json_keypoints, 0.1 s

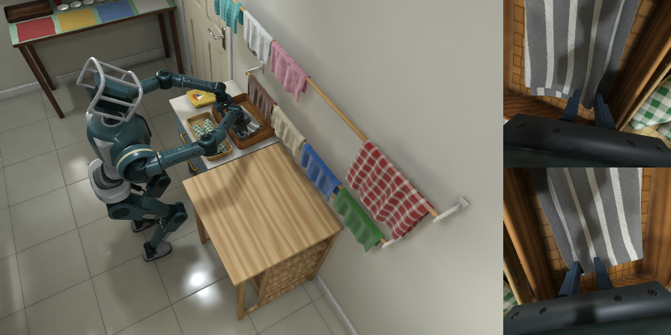R 653 -64 40, 28 4 -96, 95 15 28, 25. L 626 110 43, 15 2 -99, -98 -14 -16, 26. Base. Camera 9 -1206 1510, 31 50 -81, 87 -49 3
{"right": {"points": [618.9, -68.9, 154.9, 631.0, -67.8, 33.4, 674.1, -61.1, 46.2]}, "left": {"points": [607.7, 106.7, 161.3, 604.0, 106.5, 39.2, 648.5, 112.8, 46.3]}, "base": [0.0, 0.0, 0.000]}

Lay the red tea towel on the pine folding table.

{"right": {"points": [617.3, -68.9, 157.4, 626.6, -68.9, 35.6, 670.0, -62.1, 47.4]}, "left": {"points": [604.3, 106.9, 162.0, 599.0, 106.2, 40.0, 643.6, 112.5, 46.5]}, "base": [-0.2, 0.0, 0.000]}
